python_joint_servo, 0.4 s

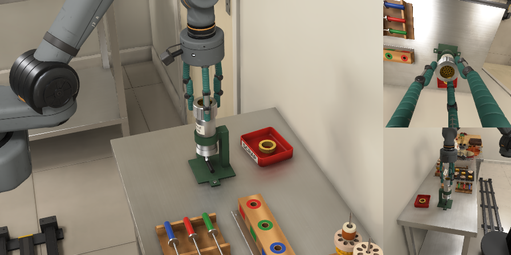R joints 8 -31 37 99 -14 52 -41, 573 128 193, 0 0 -100, -77 63 0, 56. Torso joints 864. Camera 230 -1125 1031, 20 80 -57, 96 -27 -5
arm.servo_j([0.145, -0.546, 0.641, 1.726, -0.240, 0.903, -0.722])
arm.gripper.move(0.056)
torso.move(0.864)

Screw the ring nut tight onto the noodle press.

arm.servo_j([0.058, -0.430, 0.624, 1.761, -0.234, 0.882, 0.151])
arm.gripper.move(0.048)
